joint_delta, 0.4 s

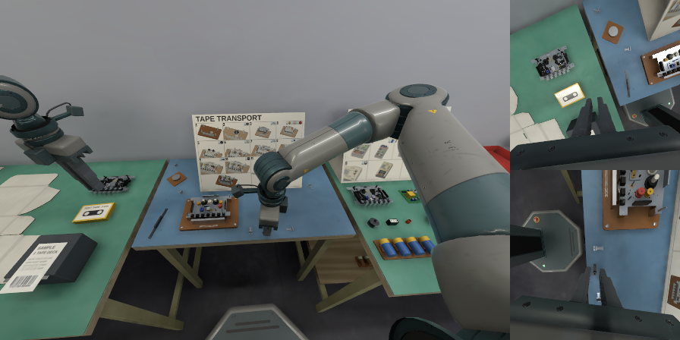R joints 97 23 -107 134 -95 75 31, 396 -64 34, 0 0 -100, 98 -19 0, 21. L joints 119 72 -112 114 -80 92 26, 497 447 170, 0 0 -100, -24 -97 0, 14. Torso joints 628. Base. Camera 136 -4 557, 71 -5 -70, -7 -100 0

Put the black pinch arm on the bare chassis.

R486499491496482499518496 B500500500
